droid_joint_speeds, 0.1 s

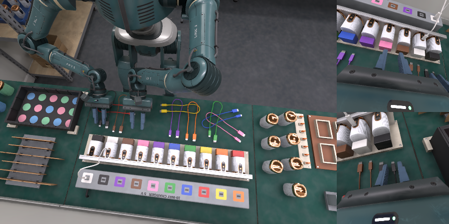R joints 22 46 -75 120 -19 -70 -95, 402 -157 15, 77 1 -63, 1 -100 -1, 26. L joints 90 6 -133 117 24 -86 -44, 426 35 88, 79 1 -62, 1 -100 -1, 30. Torso joints 424. Base. Camera 616 192 825, -34 -4 -94, -11 99 -1

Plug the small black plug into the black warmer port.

[0.00, 0.00, 0.00, 0.00, 0.00, 0.00, 0.00, 1.00, 0.00, 0.00, 0.00, 0.00, 0.00, 0.00, 0.00, 0.37, 0.000, 0.000, 0.000, 0.00]
